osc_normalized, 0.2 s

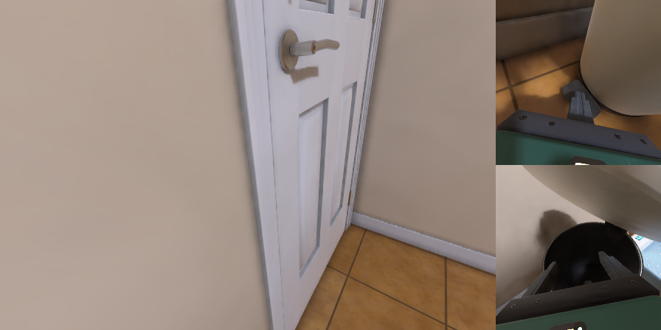R 546 -142 379, 63 -42 -65, -56 -83 0, 90. L 571 -27 40, 41 -45 -79, -74 -67 0, 0. Base. Camera 400 -1193 929, 49 -74 -46, -86 -50 -12

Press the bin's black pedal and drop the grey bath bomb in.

[0.000, 0.000, 0.000, 0.000, 0.000, 0.000, -0.64, 0.000, 0.000, 0.000, 0.000, 0.000, 0.000, 1.00, 0.000, 0.000, 0.000]
